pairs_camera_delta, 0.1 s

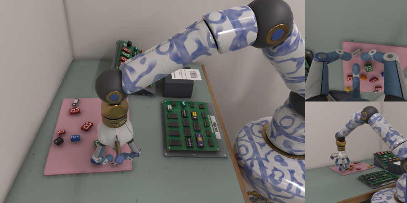R -100 150 688, -7 72 69, -95 -26 18, 25, tips 0 -21 132, 18 10 132, -18 10 132. Base. Camera 594, 6 -77 -63

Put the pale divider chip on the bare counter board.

position x=+1 y=-1 z=+1 rotation rx=-2.9 ry=+17.8 rz=+14.4 grip=+1 thumb thumb_x=+0 thumb_y=+0 thumb_z=+0 index index_x=+0 index_y=+0 index_z=+0 middle middle_x=+0 middle_y=+0 middle_z=+0
